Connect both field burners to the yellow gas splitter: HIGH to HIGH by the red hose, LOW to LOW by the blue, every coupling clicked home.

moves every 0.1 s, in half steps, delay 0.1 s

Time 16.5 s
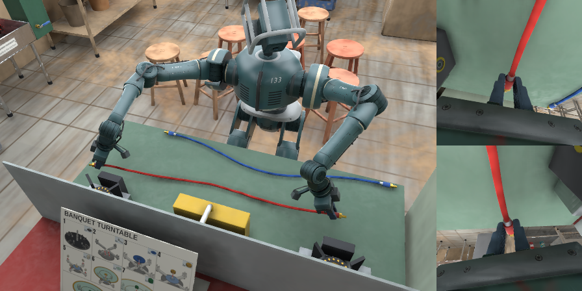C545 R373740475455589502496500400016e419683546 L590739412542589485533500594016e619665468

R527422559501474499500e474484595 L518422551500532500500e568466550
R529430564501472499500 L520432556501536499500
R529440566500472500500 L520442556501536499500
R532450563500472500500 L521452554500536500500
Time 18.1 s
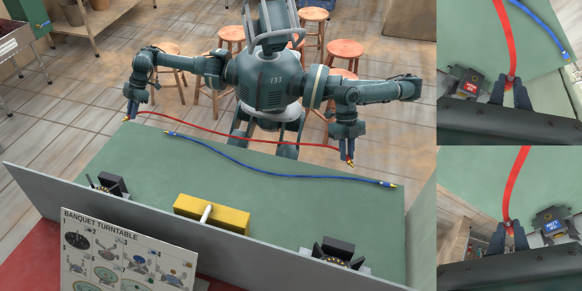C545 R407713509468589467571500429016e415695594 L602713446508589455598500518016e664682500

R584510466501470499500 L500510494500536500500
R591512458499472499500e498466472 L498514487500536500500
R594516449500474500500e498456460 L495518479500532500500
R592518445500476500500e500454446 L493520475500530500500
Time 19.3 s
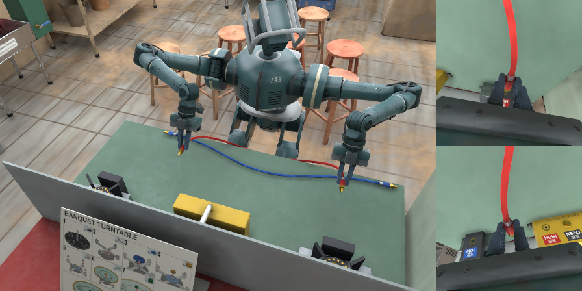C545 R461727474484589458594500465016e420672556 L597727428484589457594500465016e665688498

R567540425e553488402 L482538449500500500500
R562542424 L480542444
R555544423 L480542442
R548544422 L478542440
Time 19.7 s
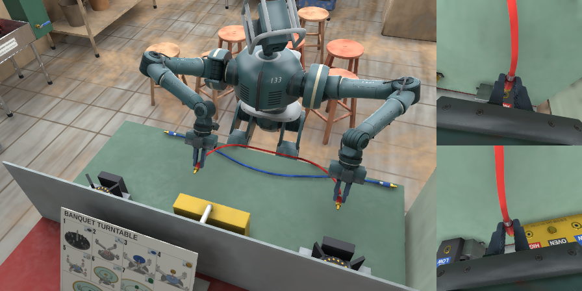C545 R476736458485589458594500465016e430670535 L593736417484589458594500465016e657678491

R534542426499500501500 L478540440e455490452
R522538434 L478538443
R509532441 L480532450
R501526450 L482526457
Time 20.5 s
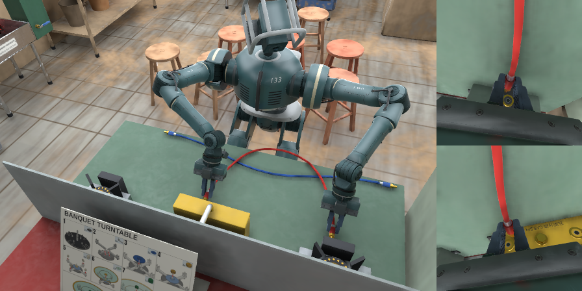C545 R482749436484589458594500465016e444679515 L586748397484589458594500465016e640675475

hold
hold
R499500499
hold
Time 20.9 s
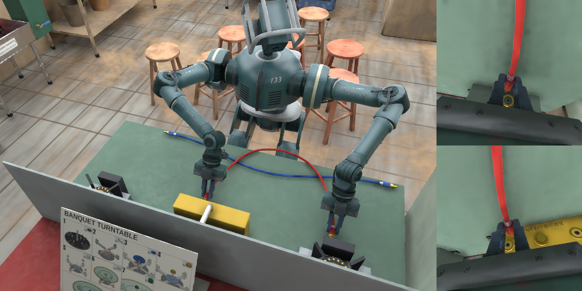C545 R482749436484589458594500465016e445680515 L585748397484589458594500465016e640675475

R496498499 L501498496
R490496496 L502496489
R481496491 L505496483501500499500
R477496490 L504494477
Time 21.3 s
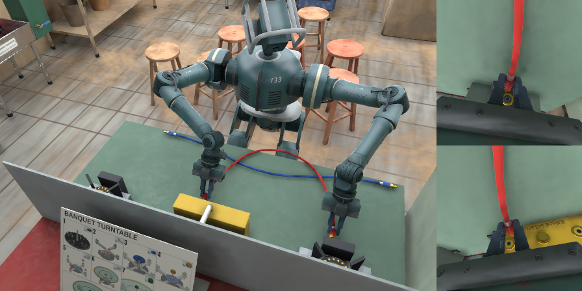C545 R480749435484589458594500465016e444680515 L586748395484589458594500465016e639675474

R477496487 L504496474503500500500
R481496485 L500496476
R486498485 L497498479501500499500
R491498486 L498498482
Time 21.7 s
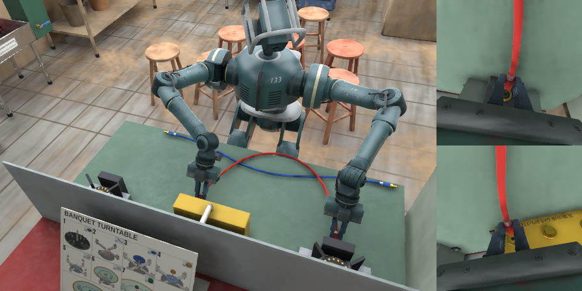C545 R475748432484589458594500465016e443681515 L586747390485590459594500465016e635676471

R495500488 L496498483
R495500488 L496498486
R495500488497500500500 L495498488
R494498486 L495500488499500501500
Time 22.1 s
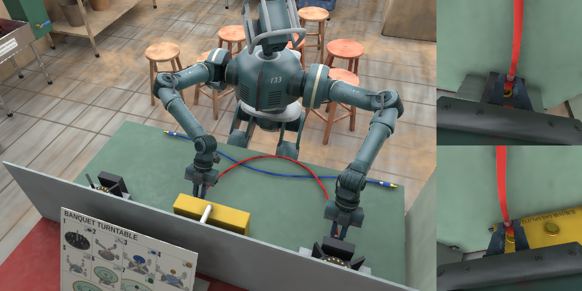C545 R474748429484589458594500465016e444682515 L585747387485590459594500465016e633676470

R492498485499500501500 L493500483
R492498482497500503500 L492500479496500502500
R490498478495500503500 L490500478
R492498476493500502500 L492498476494500500500
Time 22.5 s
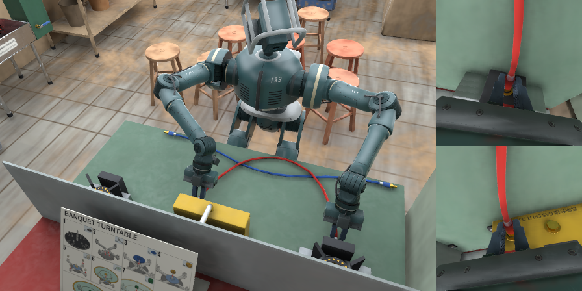C545 R474748427484589457594500465016e445682514 L585747385485590459594500465016e631677468

R488498471 L488498471493500502500
R488498468493500502500 L488498468
R487498470 L488498471492500503500
R487498470 L487498467
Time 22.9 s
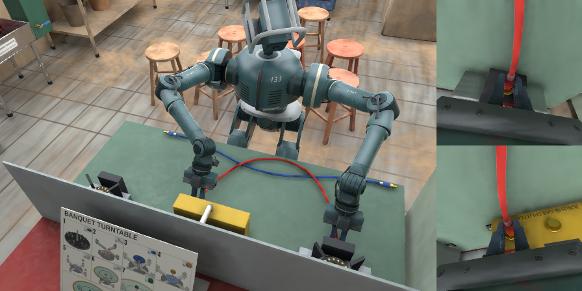C545 R473748426483589457594501465016e446683513 L584747384486590459594499465016e629678467

R488498468490500502500
L487498467
R488498471 L487498467490500505500
hold
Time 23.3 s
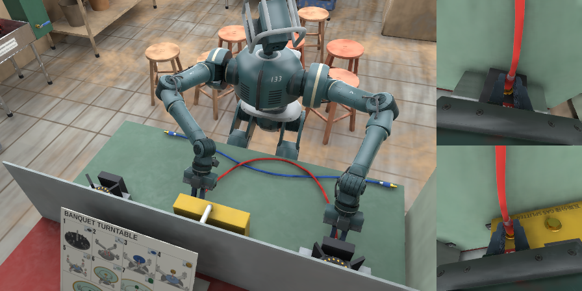C545 R473748425483589457594501465016e446684512 L584747384486590460594499465016e629678467

hold
R490498478494500500500 L490498475492500503500
R495498488496500499500 L494498486495500503500
R497500497499500499500 L497500497497498503500
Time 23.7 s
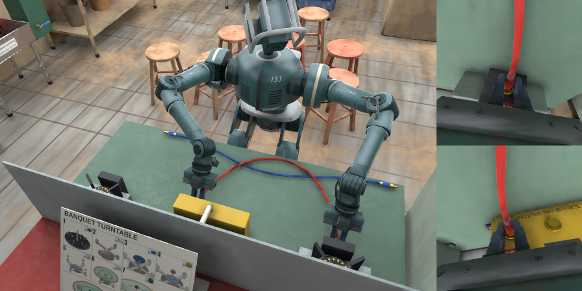C545 R473748425483589457594501465016e446684512 L584747384486590460594499465016e629678467

R500500506 L500500508500498500500
R500500508501500499500 L501500511
hold
hold
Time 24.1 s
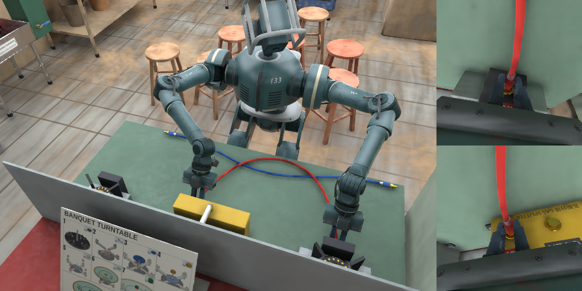C545 R473748426484589457594500465016e445683513 L584747384486590459594499466016e630677468

R500500506501502501524 L500500506503502500524
R499498504 L499498504501502501500
R501484511500500500500 L502482507
R502470518 L508470515500498500500
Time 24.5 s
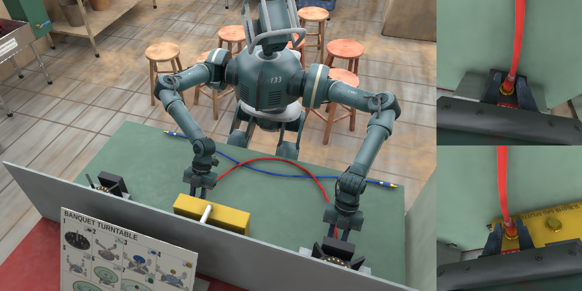C545 R473747426484589457594500465030e445683513 L584746385485590459594500465033e630677468

R501458538500502500500 L520458531500496500500
R496452558500508500500e477456538 L532454542500490500500e547482537
R486458576500518500500 L544462553500480500500
R474472589501530499500 L553474558500468500500
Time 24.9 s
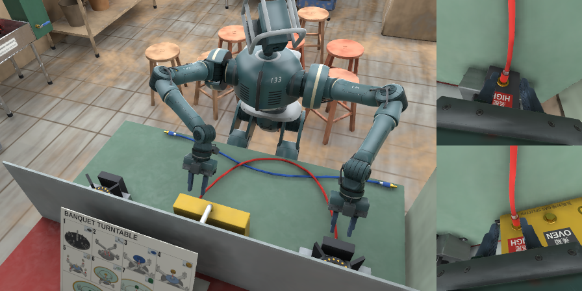C545 R472737438481588457591500459040e439674522 L591737393488590458596500473040e640672476

R468488592501538499500 L555486555501464499500
R467496588500540500500 L554494551501462499500
R468502581501538501500 L552500547501462499500
R469502577503538500500 L549502547499462499500
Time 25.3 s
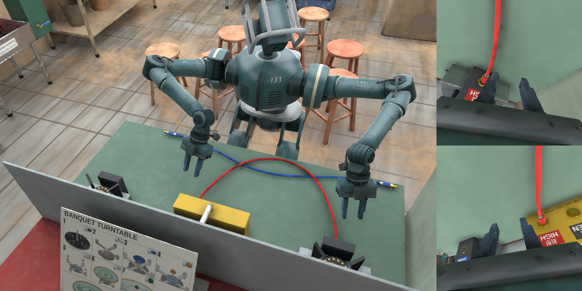C545 R466736455472588463579499439040e434670529 L601735403499590456600500496040e647671483

R470502572501538499500 L548502546499464499500e534516531
R471502571500538500500 L548502543500464500500e533520529
R473502570500538500500e489488530 L546502541501464499500e528520525
R474500568501538499500 L545502543501462499500
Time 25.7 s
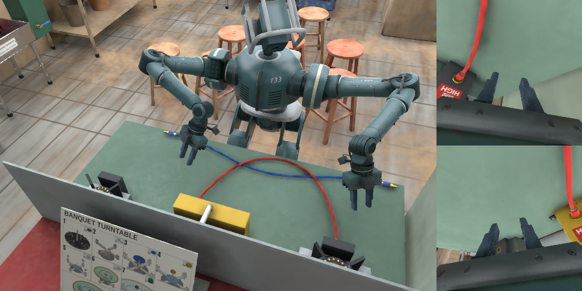C545 R460736471463589472559499419040e430669537 L611735413510590457597500523040e655674490

R475500567501538499500 L545502543501462499500
R474502568501538501500 L545502543500464500500
R474500568501538501500 L543502542500464500500
R476500569500538500500 L545502543501464499500
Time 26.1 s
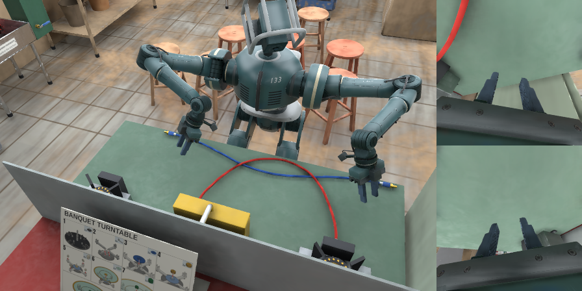C545 R454736485457589484534500406040e427667544 L621736422521590461587500549040e661680496

R474500571500538500500 L545500543500462497500
R476502572503538500500 L545502546499462499500
R476502572503536500500e484504542 L545502546500464500500
R477500571500536500500e484506548 L542504546501466499500e506646505
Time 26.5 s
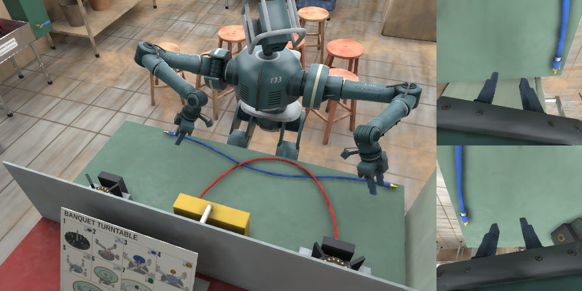C545 R448736503454589499503500400040e422669554 L632736432532589469568501573040e667700501

R478500564500530500500e484510545 L538504542501470499500e497606506
R479502556500526500500 L538504539501474499500e501546517
R482500551501524501500 L536502535501478499500e512508529
R483502552501522501500 L534504533501478499500e515488532
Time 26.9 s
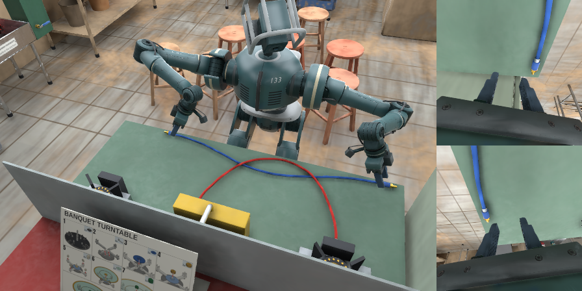C545 R445737514455589507485499401040e419671562 L639737439537590476554501584040e667714503

R482506553500522500500 L533506532501480499500e513486530
R482512553501520499500 L532510534500480497500e512492532
R483516552501518499500 L532518534500480500500e511502536
R485522543500516500500 L528524528500484500500e508508534
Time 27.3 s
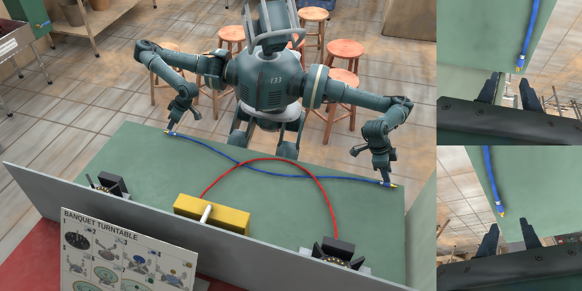C545 R441738525457589514470500405040e416676572 L646738446541589482541500591040e670713510

R490528529 L518528519501490499500
R495526512 L508524509
R499516504 L503514503500500500500
L501504501
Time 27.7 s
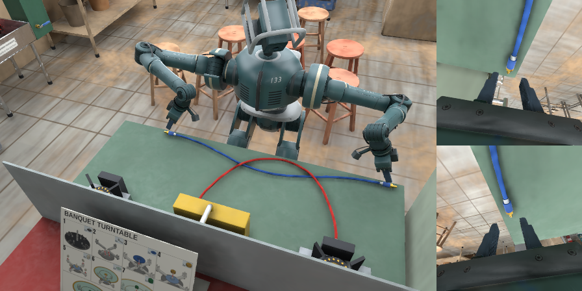C545 R439744530458589516464500407040e414682578 L649744450542589485535500594040e671715515

L500500500
hold
hold
L499500499
L494502497
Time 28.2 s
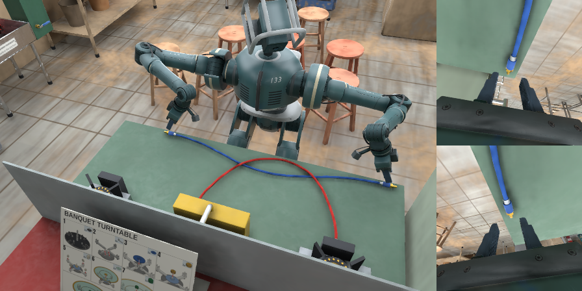C545 R439744530458589516465500406040e414682578 L649744450542589484535500594040e671715516

L491502495500502500500
L488502492499504501500
L484502491500506503500e497504489
L480504490500508503500e493504483
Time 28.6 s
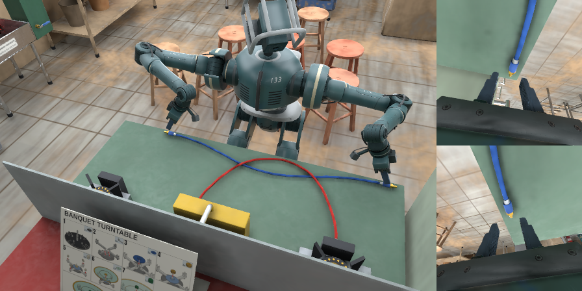C545 R439744530458589516465500406040e414682578 L647744448541590483538500593040e670714514

L477502487500508503500e493502481
L472502486500508500500e496498480
L471500485500508500500e493496475
L471500485499510501500e493492478
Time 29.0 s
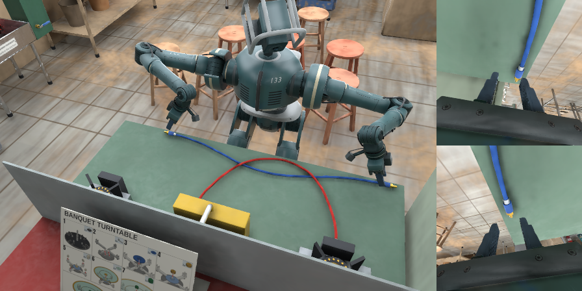C545 R439743530458589516465500406040e414682578 L642745446540590481542500591040e670714511

L471498485499510501500e493490478
L471498485500510500500e495492479
L474496484499510499500e492486476
R500500500 L476494484499510499500e496484483
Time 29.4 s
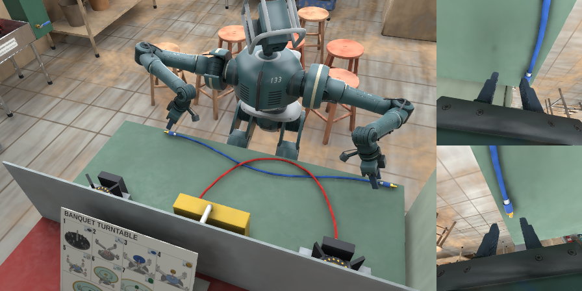C545 R439743530458589516465500406040e414682578 L635744443538590478549501587040e668713506

L479492487499510499500e493480481
L484490488498508496500e495478482
Re501496499 L488490492498506496500e498478485
L493486493498504496500e498474493
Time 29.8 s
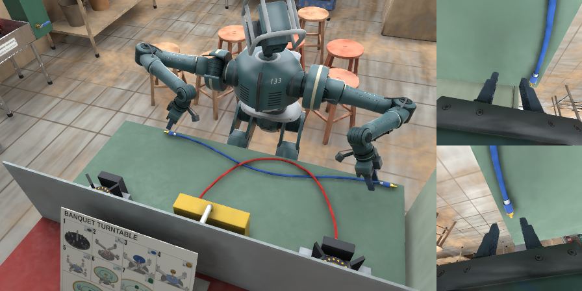C545 R439744530458589516465500406040e414683578 L632743440539589474554500584040e667708502

Re500496497 L497490495498502496500e498472496
L504492496497502495500e501474496
L511490499500500494500e503474503
L514490502500498494500e503470505
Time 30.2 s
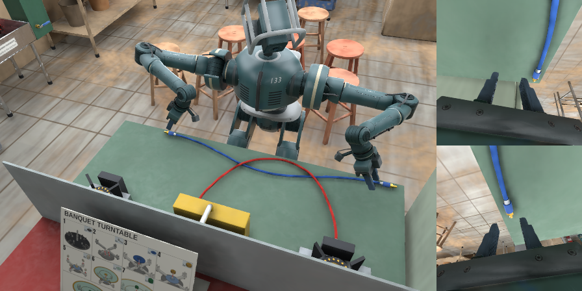C545 R439744531458589516465500406040e414682578 L632740439542586473556499583040e667701501

L519490503498496496500e505468512
L523494507500494497500e508482515
L526494510499492499500e510484522
L528498511500492500500e508486521
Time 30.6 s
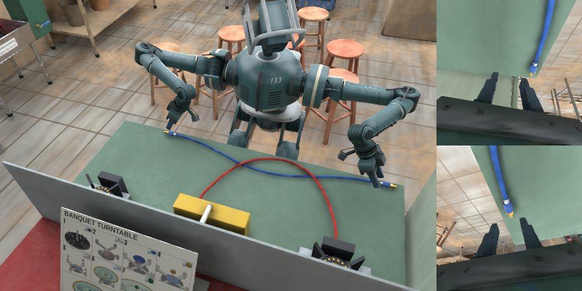C545 R439743530458589516465500406040e414682578 L636738440545585474553498585040e668697503

L528500514500492500500e507490522
L528502514500492500500e507492522
L526506516501490501500e507492522
L524506516500490503500e505496521
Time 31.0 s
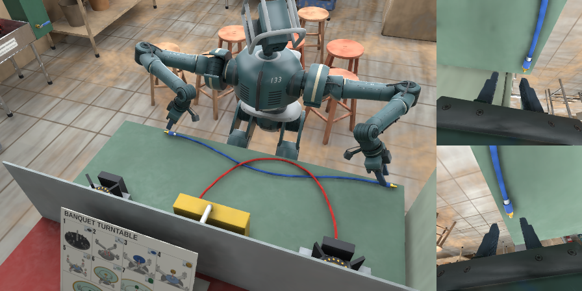C545 R439743530458589516465500406040e414682578 L642739443546585476547499588040e670694508

L522508517502490504500e509498526
L519510517502492504500e507504522
L518510516502492504500e507502522
L515510513502494504500e505504518
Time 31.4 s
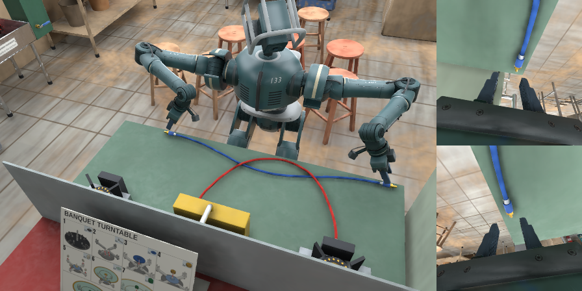C545 R439743530458589516465500406040e414682578 L647741447545587481541499591040e671694514

L512510513502494504500e505504518
L509510511500494503500e505504515
L508508509500496503500e502506510
L506506505500496503500e502506507
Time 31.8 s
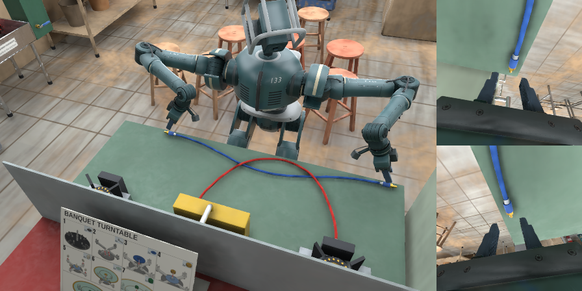C545 R439743530458589516465500406040e414682578 L649743449543589483537500593040e672695517

L504504504e503504508
L502504504
hold
L500500500
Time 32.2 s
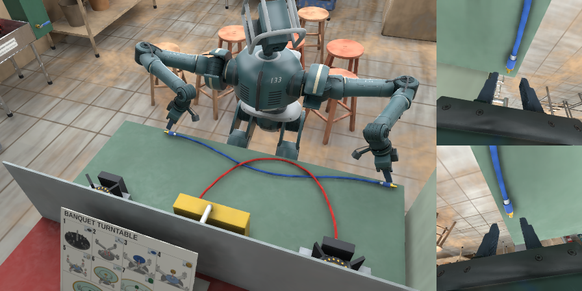C545 R439743530458589516465500406040e414682578 L650744450543589484536500593040e672695518

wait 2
R499522499 L500520500501500501500
R498542496 L499540499
R498552496e496526480 L499548499
R500548497e494530486 L500544500499500501500
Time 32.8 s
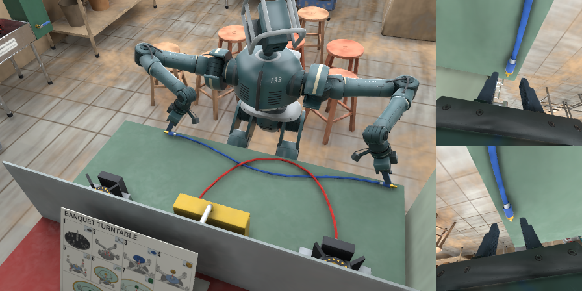C545 R439748530458589516464500407040e414683576 L650748450542589484536500593040e672695518

R500540500500500500500e494524492 L499534501
R500528500e496518496 L500524503
R500514500 L500514500500500500500
R500504500
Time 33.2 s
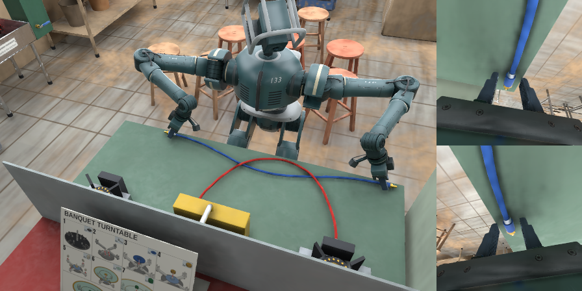C545 R439757530457589517464500407040e413689574 L649756450542589484536500593040e672695517

hold
R500500500500500500460 L500500500500500500460
hold
hold
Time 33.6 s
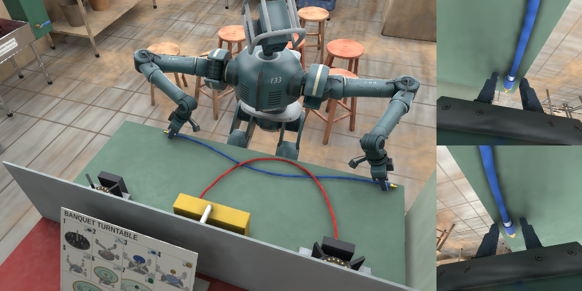C545 R439757530457589516464500407036e413689574 L649756450542589484536500593037e672695517

hold
hold
hold
hold
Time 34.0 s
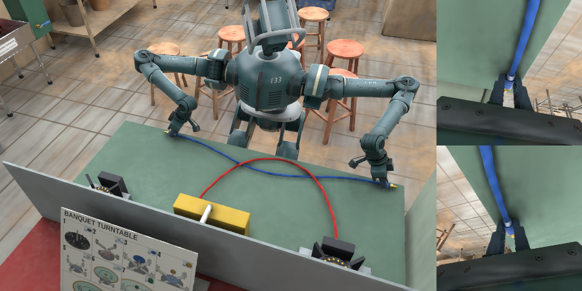C545 R439757530457589517464500407016e413689574 L649756450542589484536500593016e672695517

hold
R500480500 L500478500
R500456500 L500456503
R500434500 L503434511
R501420501 L507422522
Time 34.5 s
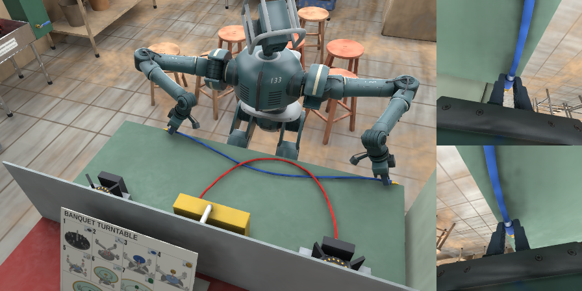C545 R439751530457589516465500406016e413688575 L649750450542589484536500593016e672695518

R501420501 L515422543500502500500
R500428503 L522430557500506500500e505492569
R500448503 L518450551500518500500
R500468500500498500500 L512470538501530501500
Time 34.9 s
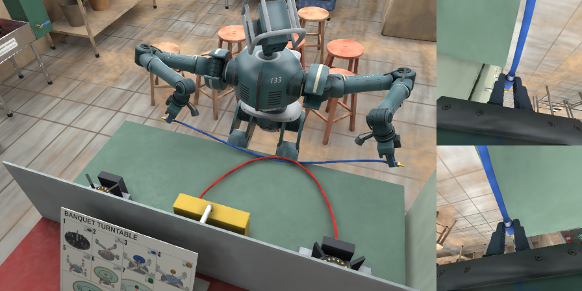C545 R439735530457589516465500406016e414684578 L653734460541589482539501592016e673693529

R499482499500488500500 L504482522501536501500
R497486497500476500500 L496486510500538500500
R495490490500468500500 L484490499500538500500
R494492486501466501500 L474494493500536500500
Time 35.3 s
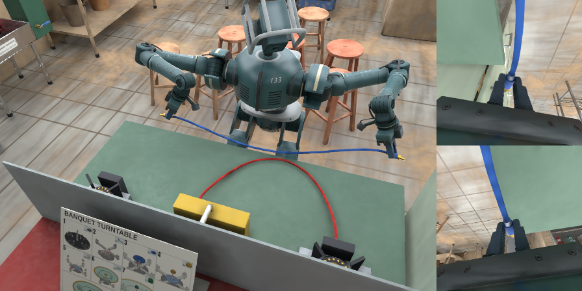C545 R439731530456589511476500403016e414684580 L653731464535589472562500578016e673692542

R491494484501464501500 L461496489500536500500e503514497
R489496479500464500500 L451496486500536500500
R487500472499464499500 L438498482500536500500
R484502467500462500500 L428502478500534500500
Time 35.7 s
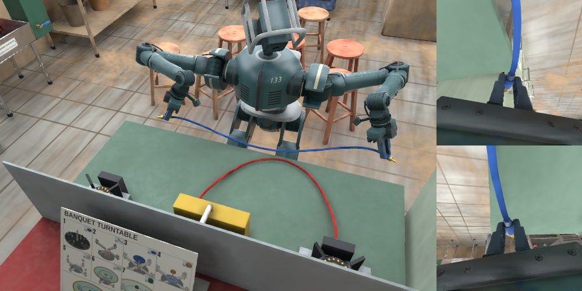C545 R437730526454589499503500400016e414686583 L644729462527589463581500559016e673694542

R482502463500462500500 L415502475501534501500
R481502461500464500500 L406504473501534501500
R479504457500464500500 L398506473499532501500
R476506455500464500500 L395506473499530501500
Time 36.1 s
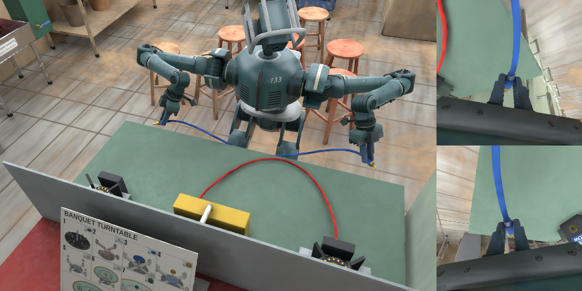C545 R433730517456589487530501405016e414689585 L625730457517589458593500537016e674695528

R476508455500466500500e500500508 L392506473500530500500
R478508456500468500500e501500501 L391508475500528500500
R478506456500470500500e499502501 L394510475500526500500
R478510456500470500500 L391510475501524501500
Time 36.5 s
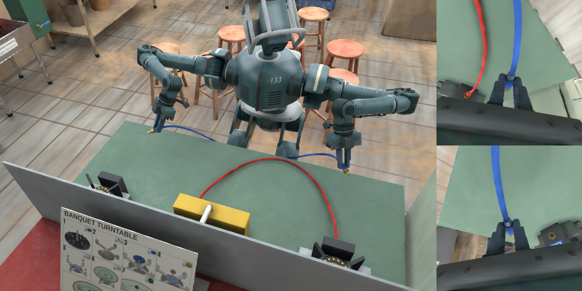C545 R428732508461589477552501415016e414690586 L602732451508589455599500516016e668699504

R478512459500472500500 L392510476501522501500
R479512460500474500500 L393512479499522501500e425520406
R479510460499476499500 L393512479499522501500
R479512460499476499500 L391512478500522500500
